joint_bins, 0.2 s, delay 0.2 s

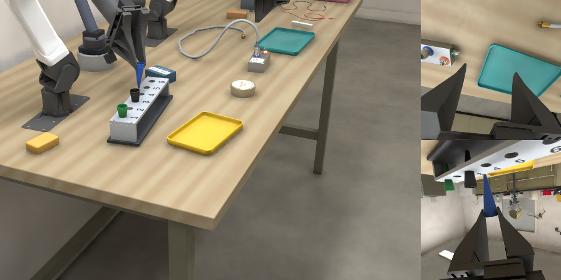R joints 61 -23 135 76 155 92, 246 -242 126, 76 -49 -43, 49 86 -11, 20. L joints 1 23 80 76 90 2, 398 293 108, 3 -1 -100, -2 100 -1, 75. Camera 770 -1334 582, -27 84 -48, 95 31 2

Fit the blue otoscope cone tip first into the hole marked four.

128 128 128 130 129 133 60 128 128 128 128 128 128 255
